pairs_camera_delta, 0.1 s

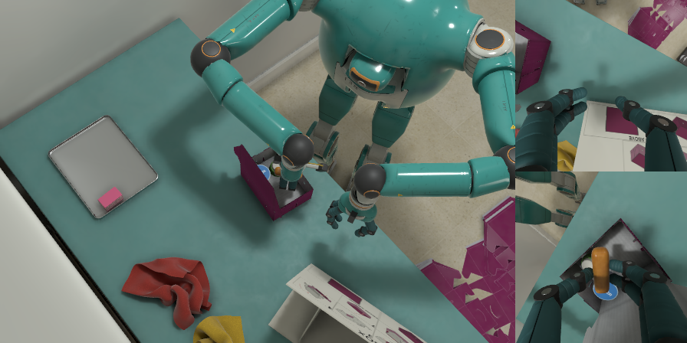R 79 1 1680, -5 21 98, -14 97 -21, 19, tips 0 -18 145, 12 18 146, -12 18 146. L 219 134 1590, -9 49 87, 88 45 -17, 40, tips 0 29 145, 12 -28 147, -12 -28 146. Base. Camera 1624, 4 -42 -91

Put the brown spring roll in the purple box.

R: position x=-1 y=+11 z=+21 rotation rx=+0.0 ry=+0.2 rz=+0.5 grip=-14 thumb thumb_x=+0 thumb_y=+6 thumb_z=-2 index index_x=+0 index_y=-5 index_z=-2 middle middle_x=+0 middle_y=-5 middle_z=-2 | L: position x=+0 y=+0 z=+0 thumb thumb_x=+0 thumb_y=+0 thumb_z=+0 index index_x=+0 index_y=+0 index_z=+0 middle middle_x=+0 middle_y=+0 middle_z=+0 | base forward=+0 left=+0 turn_left=+0.0
